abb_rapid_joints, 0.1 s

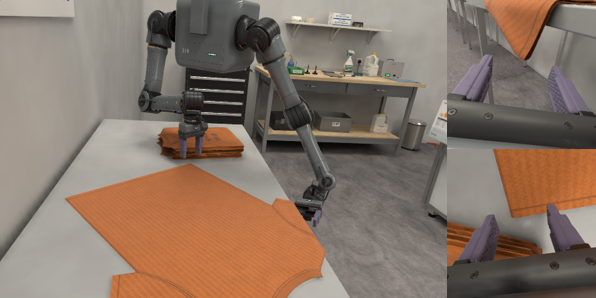R joints 13 3 -76 107 37 -112 143, 235 88 863, 0 0 -100, 97 -23 0, 66. L joints -22 23 36 29 -61 69 145, 187 554 724, 99 14 0, 14 -98 -13, 75. Torso joints 474. Base. Camera 1227 828 1344, -81 -48 -35, -54 84 8
T_ROB_R: MoveAbsJ [12.8,2.6,-75.9,107.2,37.4,-112.1,143.3], vmax, fine, tool0;
T_ROB_R: g_MoveTo 66.1;
T_ROB_L: MoveAbsJ [-22.1,22.7,36.1,28.8,-61.2,68.5,145.5], vmax, fine, tool0;
T_ROB_L: g_MoveTo 74.7;
Set_torso [474.0];
Set_base [0.0,0.0,0.0];

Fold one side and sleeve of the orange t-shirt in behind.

T_ROB_R: MoveAbsJ [11.6,2.6,-75.6,105.6,37.8,-109.9,142.8], vmax, fine, tool0;
T_ROB_R: g_MoveTo 58.1;
T_ROB_L: MoveAbsJ [-20.2,23.3,37.1,28.6,-63.1,65.0,146.3], vmax, fine, tool0;
T_ROB_L: g_MoveTo 67.7;
Set_base [0.1,0.1,0.0];
